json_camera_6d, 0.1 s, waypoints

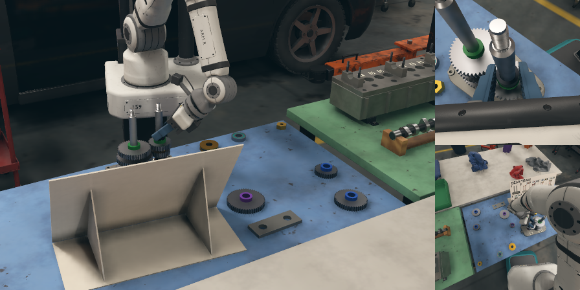R -157 -33 1632, -73 48 48, 26 -46 85, 30. Base. Camera 902, 2 -88 -48
{"arm": {"position": [-0.157, -0.033, 1.632], "rotation": [-0.633, -0.745, -0.213, 0.259, -0.462, 0.848], "gripper": 0.030}, "base": [0.000, 0.000, 0.000]}

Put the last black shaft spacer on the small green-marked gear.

{"arm": {"position": [-0.157, -0.033, 1.632], "rotation": [-0.631, -0.744, -0.218, 0.255, -0.464, 0.848], "gripper": 0.039}, "base": [0.000, 0.000, 0.000]}
